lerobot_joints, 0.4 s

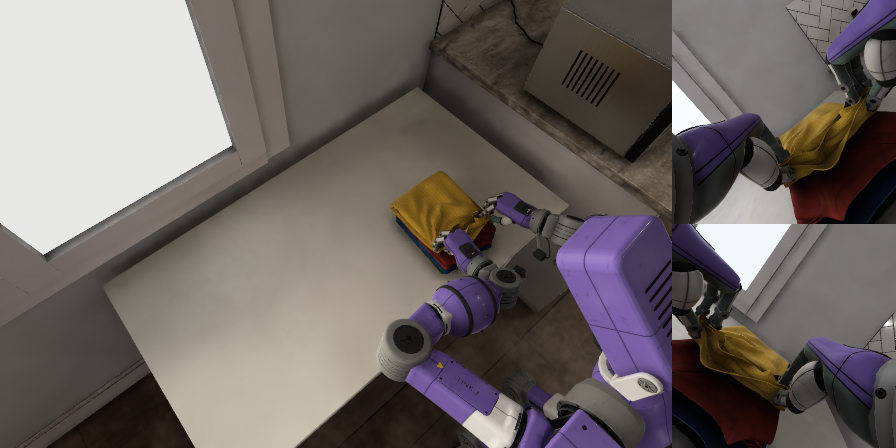R joints 48 57 -20 137 -163 62 -132, 529 -213 96, 50 5 -87, 86 12 50, 0, tips 16 36 125, 21 52 126, 2 50 126, -13 47 121. L joints 122 19 -104 121 14 -89 99, 536 -59 96, 50 -5 -87, -85 19 -50, 2, tips 16 -35 124, 22 -52 126, 6 -53 127, -13 -47 122. Torso joints 306. Base. Camera 315 489 1114, 39 -31 -87, -63 -77 -1
{"right_j1.pos": 47.6, "right_j2.pos": 56.8, "right_j3.pos": -19.7, "right_j4.pos": 136.8, "right_j5.pos": -163.4, "right_j6.pos": 61.8, "right_j7.pos": -132.3, "right_grip.pos": 0, "right_thumb_x.pos": 15.6, "right_thumb_y.pos": 36.3, "right_thumb_z.pos": 124.7, "right_index_x.pos": 21.0, "right_index_y.pos": 52.2, "right_index_z.pos": 126.2, "right_middle_x.pos": 1.5, "right_middle_y.pos": 49.6, "right_middle_z.pos": 126.0, "right_ring_x.pos": -12.6, "right_ring_y.pos": 47.1, "right_ring_z.pos": 121.2, "left_j1.pos": 122.4, "left_j2.pos": 18.6, "left_j3.pos": -103.8, "left_j4.pos": 120.8, "left_j5.pos": 14.4, "left_j6.pos": -88.8, "left_j7.pos": 98.9, "left_grip.pos": 2, "left_thumb_x.pos": 16.1, "left_thumb_y.pos": -35.3, "left_thumb_z.pos": 124.5, "left_index_x.pos": 22.0, "left_index_y.pos": -52.5, "left_index_z.pos": 126.3, "left_middle_x.pos": 6.1, "left_middle_y.pos": -52.6, "left_middle_z.pos": 126.7, "left_ring_x.pos": -12.9, "left_ring_y.pos": -46.6, "left_ring_z.pos": 121.7, "t1.pos": 306.1, "forward.pos": 0.0, "left.pos": 0.0, "turn_left.pos": 0.0}

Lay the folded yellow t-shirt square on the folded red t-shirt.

{"right_j1.pos": 45.8, "right_j2.pos": 54.6, "right_j3.pos": -17.6, "right_j4.pos": 137.0, "right_j5.pos": -164.1, "right_j6.pos": 62.6, "right_j7.pos": -134.4, "right_grip.pos": 0, "right_thumb_x.pos": 19.5, "right_thumb_y.pos": 71.0, "right_thumb_z.pos": 107.9, "right_index_x.pos": 18.8, "right_index_y.pos": 28.3, "right_index_z.pos": 114.6, "right_middle_x.pos": 4.8, "right_middle_y.pos": 39.3, "right_middle_z.pos": 120.0, "right_ring_x.pos": -12.5, "right_ring_y.pos": 47.4, "right_ring_z.pos": 121.6, "left_j1.pos": 122.0, "left_j2.pos": 18.6, "left_j3.pos": -104.3, "left_j4.pos": 121.0, "left_j5.pos": 13.5, "left_j6.pos": -89.1, "left_j7.pos": 99.3, "left_grip.pos": 0, "left_thumb_x.pos": 19.1, "left_thumb_y.pos": -68.9, "left_thumb_z.pos": 108.2, "left_index_x.pos": 18.4, "left_index_y.pos": -28.6, "left_index_z.pos": 114.7, "left_middle_x.pos": 4.7, "left_middle_y.pos": -40.7, "left_middle_z.pos": 120.2, "left_ring_x.pos": -12.9, "left_ring_y.pos": -47.4, "left_ring_z.pos": 121.7, "t1.pos": 306.5, "forward.pos": 0.0, "left.pos": 0.0, "turn_left.pos": 0.0}
